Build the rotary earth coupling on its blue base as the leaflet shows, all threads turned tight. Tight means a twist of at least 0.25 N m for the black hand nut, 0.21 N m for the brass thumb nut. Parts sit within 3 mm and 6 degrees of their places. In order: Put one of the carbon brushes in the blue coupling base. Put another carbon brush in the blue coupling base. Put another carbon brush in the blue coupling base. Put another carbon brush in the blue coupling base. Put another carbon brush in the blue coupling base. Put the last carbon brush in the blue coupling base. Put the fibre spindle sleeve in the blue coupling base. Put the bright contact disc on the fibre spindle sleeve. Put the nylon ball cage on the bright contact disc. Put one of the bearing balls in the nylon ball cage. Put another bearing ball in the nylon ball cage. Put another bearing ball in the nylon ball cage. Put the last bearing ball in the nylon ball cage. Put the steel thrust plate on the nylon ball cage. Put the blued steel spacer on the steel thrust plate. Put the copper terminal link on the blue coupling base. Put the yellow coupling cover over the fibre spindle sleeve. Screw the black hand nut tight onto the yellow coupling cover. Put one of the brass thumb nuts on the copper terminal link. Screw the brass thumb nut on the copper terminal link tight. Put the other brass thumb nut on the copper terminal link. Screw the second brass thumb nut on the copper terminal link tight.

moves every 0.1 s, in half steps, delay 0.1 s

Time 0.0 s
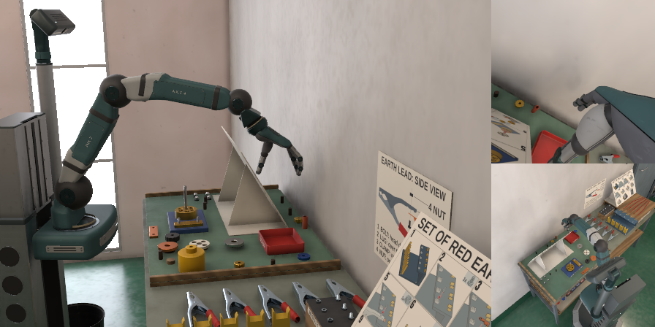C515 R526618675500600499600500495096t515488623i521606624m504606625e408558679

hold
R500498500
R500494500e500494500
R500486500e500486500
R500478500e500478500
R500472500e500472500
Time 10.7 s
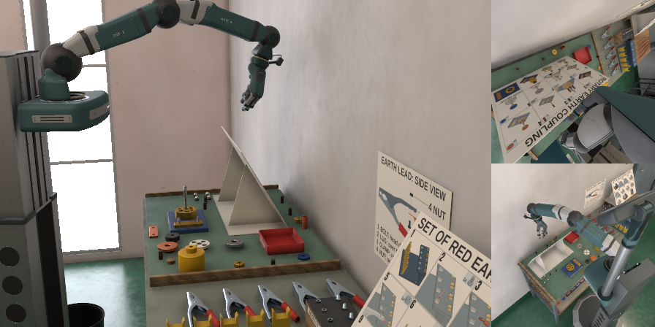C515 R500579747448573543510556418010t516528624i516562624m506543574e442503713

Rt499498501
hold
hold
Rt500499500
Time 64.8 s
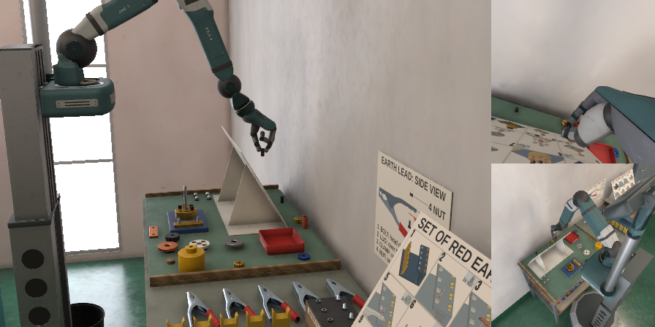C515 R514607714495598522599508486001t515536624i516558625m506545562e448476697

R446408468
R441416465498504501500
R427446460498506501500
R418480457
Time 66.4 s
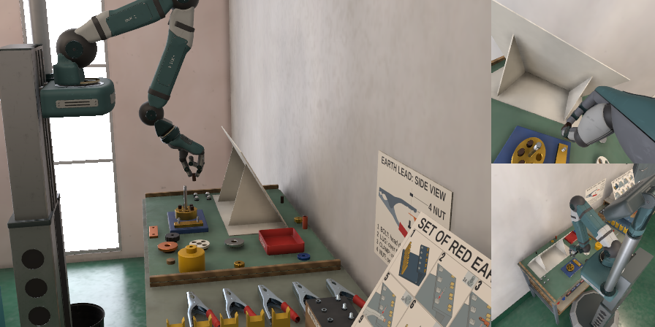C515 R458629704502598519600500491001t515536624i516558625m506545562e458495698

R454570513501492494500
R471564507501494496500
R489556503
R498550501
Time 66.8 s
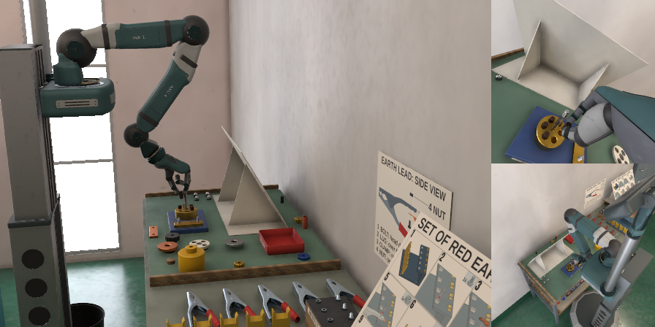C515 R448644707504598519600496497001t515536624i516558625m506545562e463519704

R500530500
hold
hold
hold
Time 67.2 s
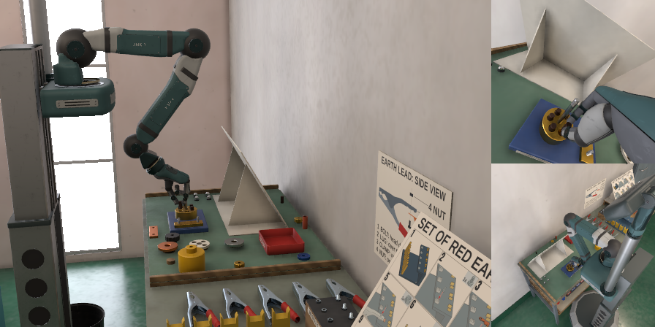C515 R447651707504598519600496498001t515536624i516558625m506545562e464527705

hold
R502504500501502502500
R501508502501502504500
R501512502
R502516500
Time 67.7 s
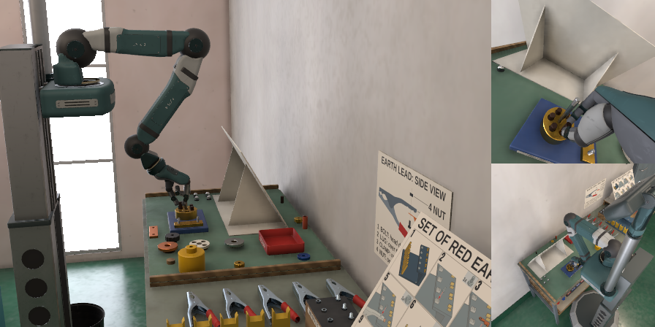C515 R448652708502598520600498497001t515536624i516558625m506545562e464527705

R500518500
R500514500
R500508500
hold
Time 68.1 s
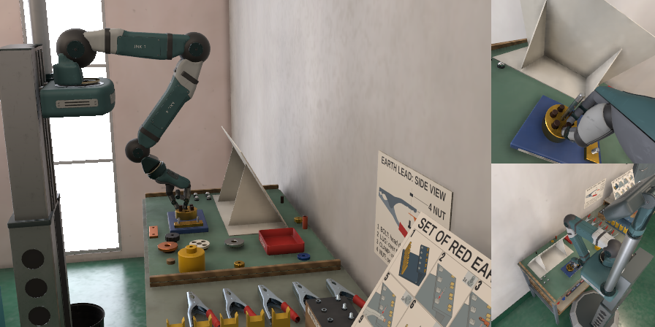C515 R448655708502598520600498497001t515536624i516558625m506545562e463530705

hold
hold
Rt500504499i500496499
R500500500t500499500i500501500
Rt500498500i500502500
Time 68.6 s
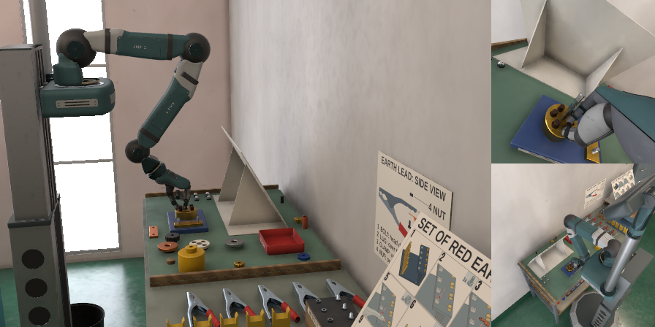C515 R448655708502598520600498497000t515536624i516558625m506545562e463530705

Rt500497500i500503500
hold
hold
Rm500499504
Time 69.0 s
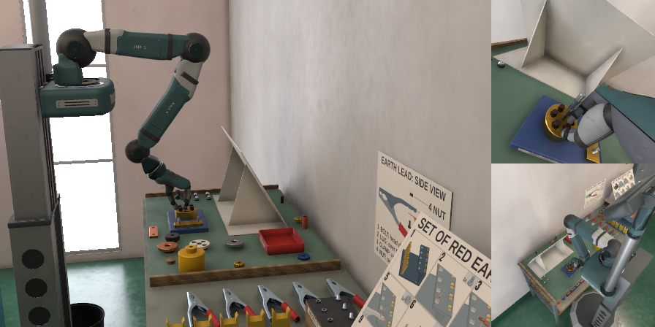C515 R448656708502598520600498497005t515533624i516561625m506545562e463530705

Rt500499500
Ri499501500m500499508
Rm500500504
R500482500m500500503
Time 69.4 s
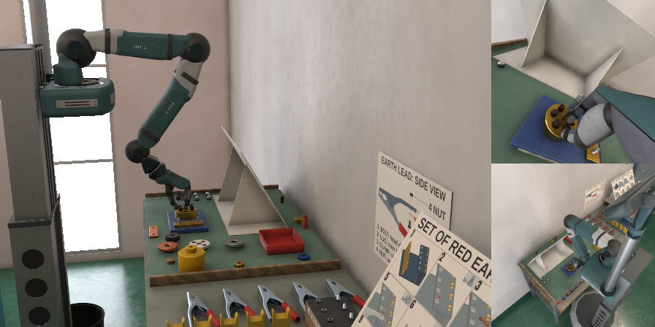C515 R448656708502598520600498497005t515532624i516562626m507544567e463530705

R500450500m500500502
R513424499500500502500
R531408499497502505500m500500502
R546402499496502507500t500496501i500503500m500500502
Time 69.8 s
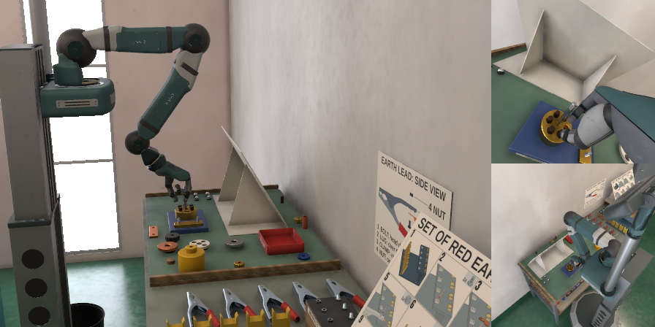C515 R449647708502598519600499497006t515532624i515562626m507543571e463520704

R553402503496500509500m500500502
R554402505496498509500t500497500m500500502
R555400509496498509500m500500502
R554402513496496509500
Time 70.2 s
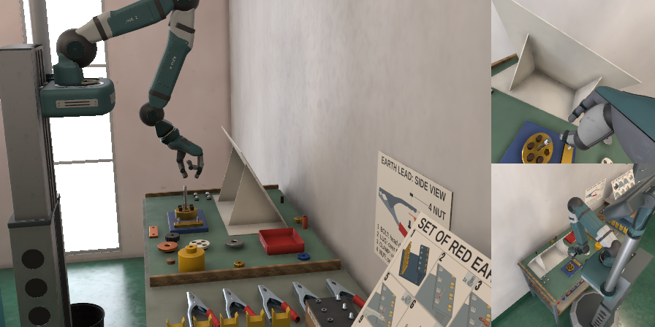C515 R459626708496599517600504497010t515529625i515565626m507543573e455489701

R555404518496494509500
R558406522496492509500
R559408527494490509500
R564412534494488507500
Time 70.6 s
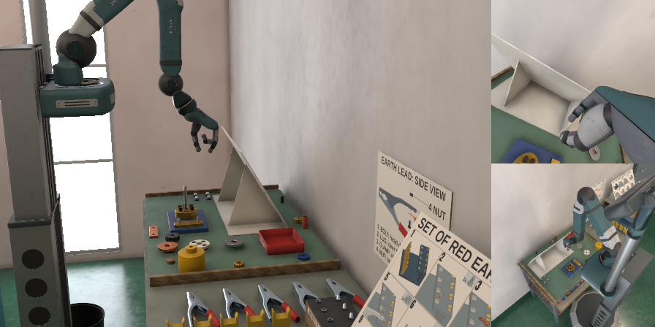C515 R470606711489599513599511500011t515528624i515565626m507543574e437464698

R568420543494486507500
R573436555495484505500
R577458566495482505500
R580490571495480503500
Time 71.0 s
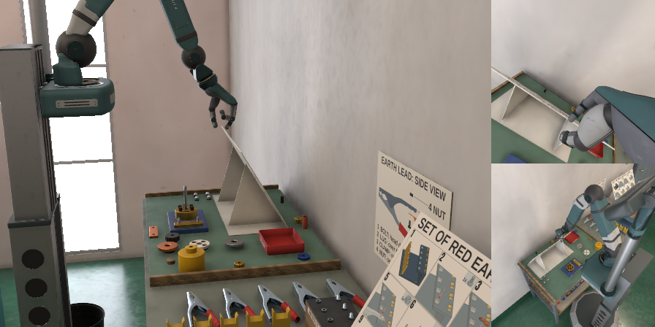C515 R484589719484598508598515510011t515528624i515565626m507543574e425456698

R577520572496480499500
R572548569497484497500
R565566563499486496500
R559580553499488494500
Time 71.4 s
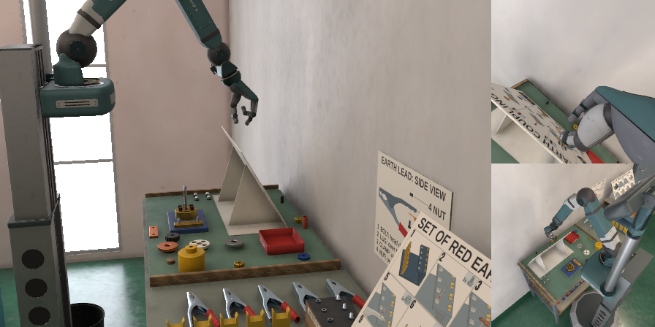C515 R500592733482598502596517522011t515528624i515565626m507543574e434464705

R552586548499490494500
R549592543501492494500
R548596538501494494500
R547598534501494494500
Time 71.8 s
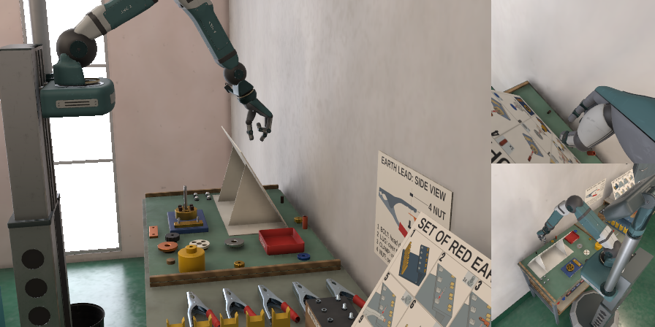C515 R512609743485599500594515530011t515528624i515565626m507543574e447481713

R546600532501494494500
R542600529502496492500
R541602526502496492500
R542602522502496492500
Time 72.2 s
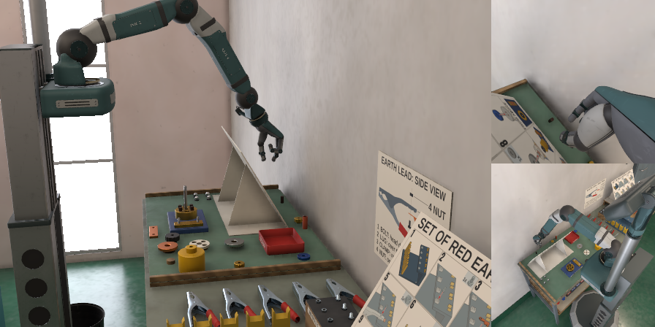C515 R523629750488599499593512533011t515528624i515565626m507543574e456502718

R540600520
R535590517501498494500
R528574511
R517550506
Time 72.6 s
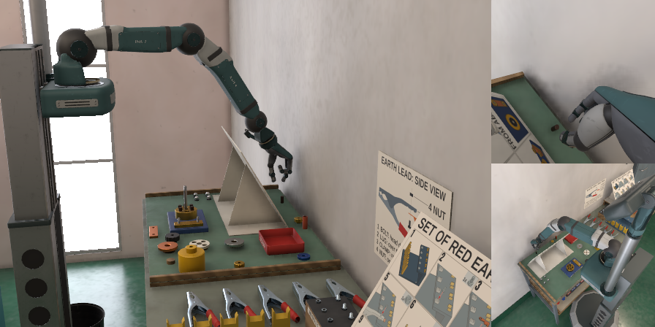C515 R531649755491600499593509536011t515528624i515565626m507543574e459526720

R508526502
hold
hold
R499500498500500498500
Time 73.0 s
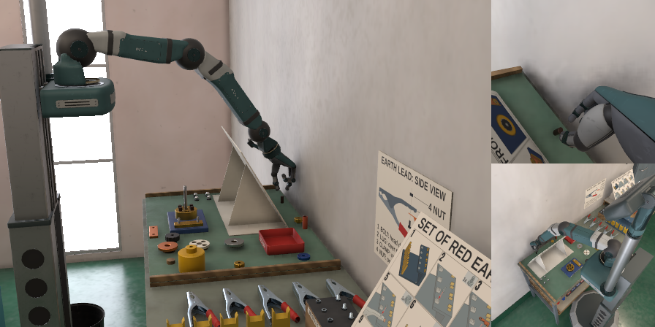C515 R534655756492600499593508536011t515528624i515565626m507543574e458535719

hold
hold
R500518500
R500534500
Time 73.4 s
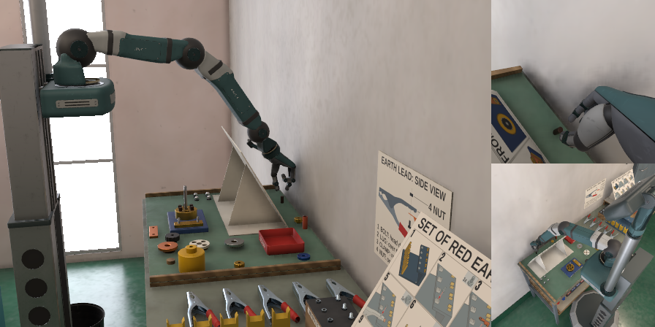C515 R534655756493600499593507536011t515528624i515565626m507543574e459534719

R500540500
R502532500
R500518498
hold
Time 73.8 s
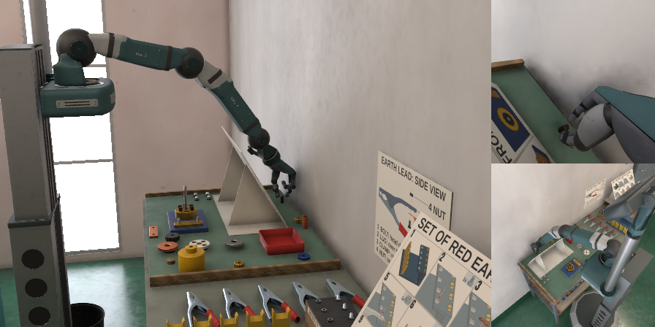C515 R534662756493600499593507536011t515528624i515565626m507543574e458543719

hold
R500500500t500505500i500494500
hold
Ri500494500
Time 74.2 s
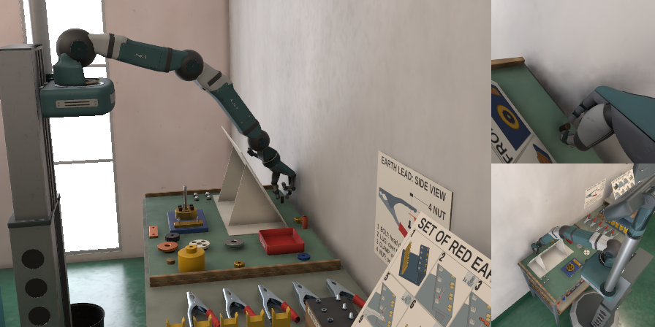C515 R534663756493600499593507536008t515530624i515563626m507543574e457543719

Rt500504500i501494500
Ri501494500
Rt500501500i500497500
Rt501503499i501495498m500500499
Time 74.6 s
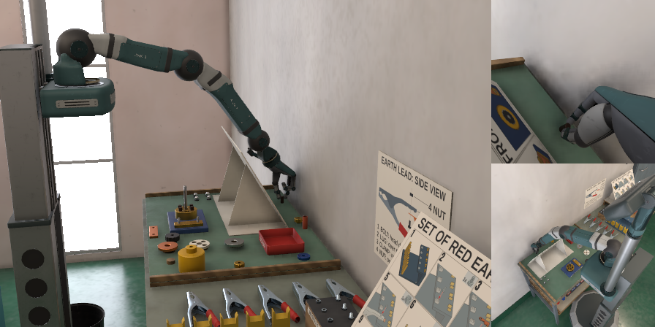C515 R534663756493600499593507536002t515533625i516558626m507543574e457543719

Rt501507498i501492497m500500497
Rt501508498
Rt500509497i501492497m500500497
Rm500500497
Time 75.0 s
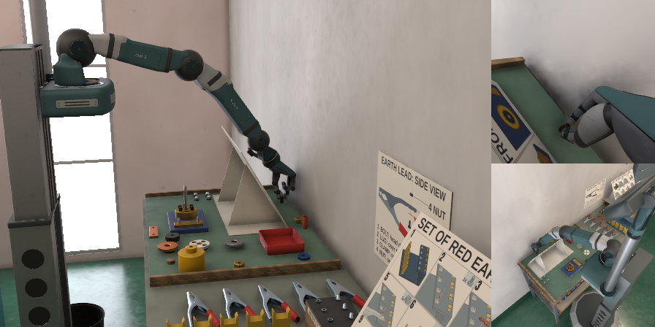C515 R534663756493600499593507536001t515534624i516556626m507543572e457543719

Rt501508498m500500497
Rm500500497
hold
Rm500500497
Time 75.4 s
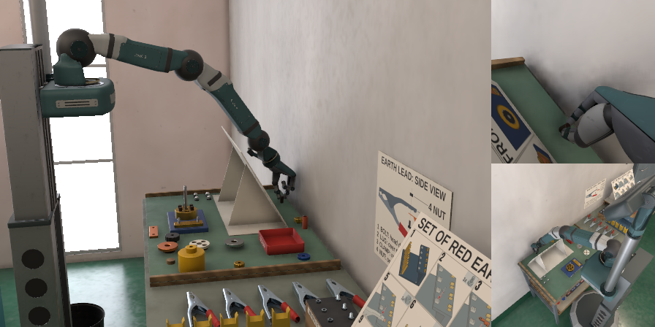C515 R534663756493600499593507536001t515534624i516556625m507544568e457543719

Rt501506498i501494498
Rt500502499i500498499m499500500
Rt500499500i500501500m500500502
Rt500497500i500503500
Rt500496500i499504500
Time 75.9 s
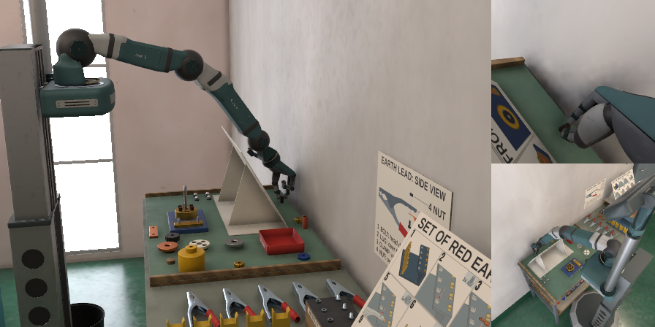C515 R534663756493600499593507536003t515533624i516558626m506544568e457543719

hold
Rt500499500i499504500m500500502
hold
Ri500502500m500500502
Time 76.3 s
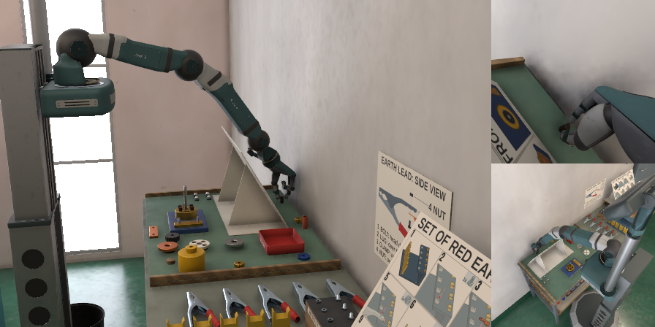C515 R534663756493600499593507536008t515530624i515562625m507544569e457543719

R500502500m499500502
R500504500t500505500i501495500m499500504
hold
Ri500495500
Rt500504500i500495500
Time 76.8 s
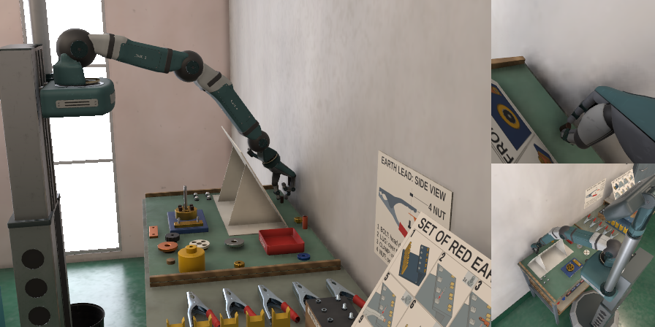C515 R534664756493600499593507536003t515533624i516560626m506544573e457544719

Rt500502499i500497499
Rt501505499i501494498m500500498
Rt501505498m500500497
Rt501507498i501494498
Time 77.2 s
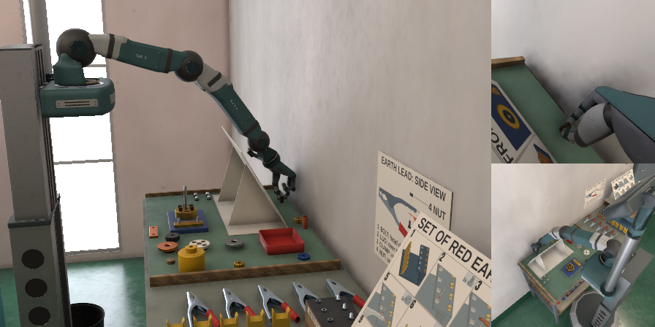C515 R534663756493600499593507536001t515534624i516557626m506544574e457544719

Rt500507498i501494498m500500497
Rm500500497
Ri501493498m500500497
Rm500500497
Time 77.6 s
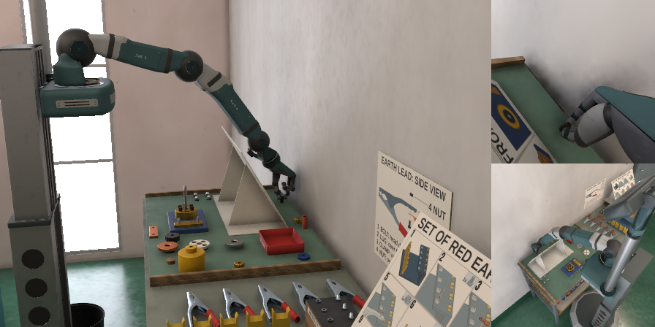C515 R534664756493600499593507536001t515535624i516557625m506544570e457544719

Rt501507498m500500497
R500496500m500500497
R499472498t501508498m500500497
R497444495i501493498
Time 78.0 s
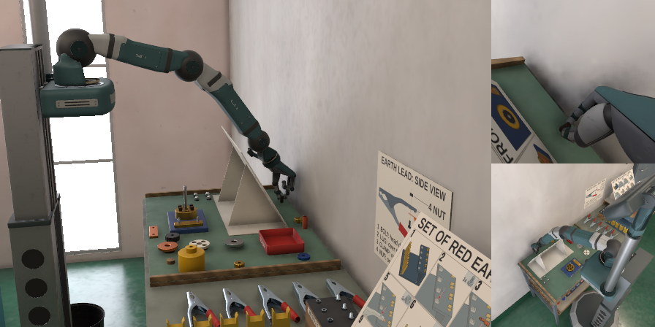C515 R534663756493600499593507536001t515535624i516557626m506544566e457544719

R494416490500502502500i501492498
R489400487m500500498
R487388485499502504500
R484386482499502506500m500501499
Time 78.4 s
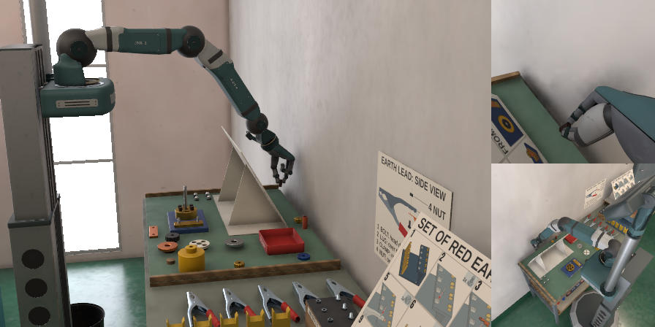C515 R532645754493600500593507535001t515535624i516557626m506544564e459525719

R481386477499502506500
R479388476499502506500
R476390474498502508500
R470390472496504509500
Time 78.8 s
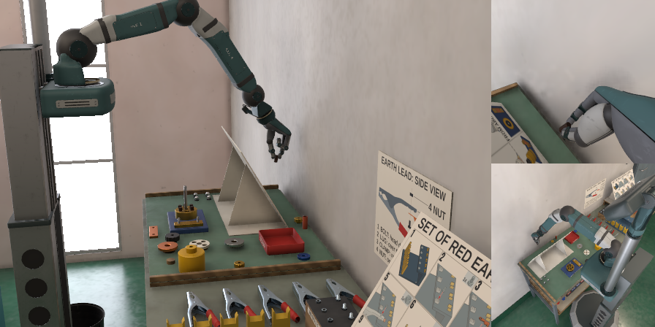C515 R528621749490599499594510533001t515535624i516557626m506545563e456501716

R464394469496504509500
R459398465496504507500
R452402460498504508500
R443410455498504510500
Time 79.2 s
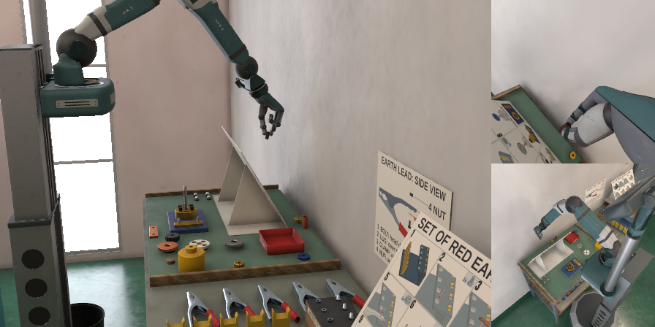C515 R520600743485599498594515531001t515535624i516557626m506545563e447481711

R432424449498506510500
R423442444498506508500
R411468441499506506500
R405494440499506504500
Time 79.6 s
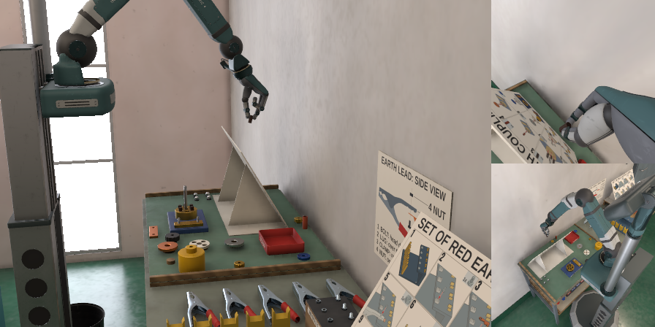C515 R505585732481598497594519527001t515535624i516557626m506545563e434464705

R405520442500506502500
R408540445500506500500
R414558448501506496500
R419570454501506494500
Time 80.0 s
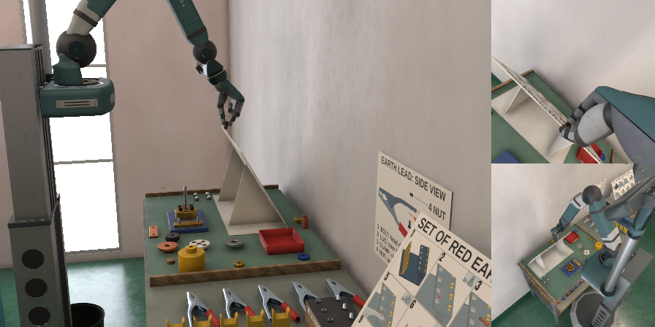C515 R485590721481598498596519523001t515535624i516557626m506545563e426457700

R424578459502506492500
R427582462502504490500
R430588465503504488500
R436594468503504488500
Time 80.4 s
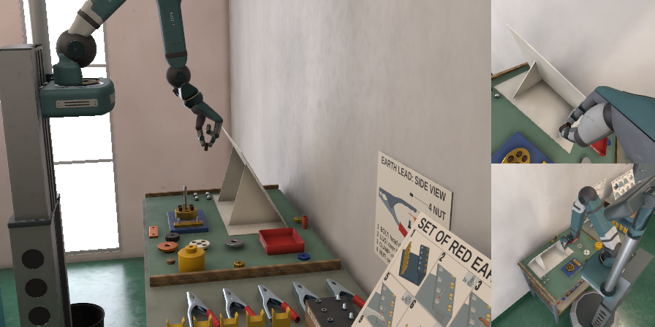C515 R469607713487599501597512519001t515535624i516557626m506545563e434462700

R441598471503504488500
R446600475503504486500
R453600480503504486500
R461600484503504488500
